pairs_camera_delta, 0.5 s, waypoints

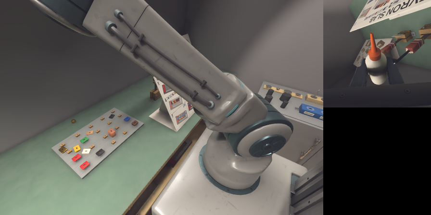R -17 -278 699, 47 5 88, -60 75 28, 31. Base. Camera 562, 1 -78 -62

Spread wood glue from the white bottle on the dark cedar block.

position x=+11 y=+55 z=-64 rotation rx=-20.9 ry=-5.1 rz=-6.3 grip=-4
